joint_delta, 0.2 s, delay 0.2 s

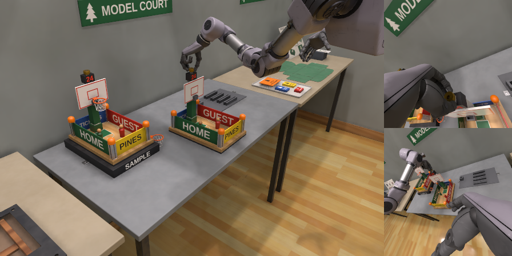R joints 1 50 128 97 -82 44, 349 -213 410, -57 67 -48, 82 38 -43, 96, tips 15 -12 123, 26 105 124, 5 106 125, -16 106 122, -40 102 103. L joints 37 -10 68 -33 -79 43, 660 249 318, 0 -1 -100, -77 -64 1, 19, tips 16 -29 124, 22 -63 125, 5 -63 125, -11 -40 61, -27 -38 55. Torso joints 662. Base. Camera -505 947 753, 75 -45 -49, -51 -86 1

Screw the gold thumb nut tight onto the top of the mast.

Rt500500500i500500500r500500500 L475585608846517028485t500481494i499507498m500511495r500499496l500499497 B500500500
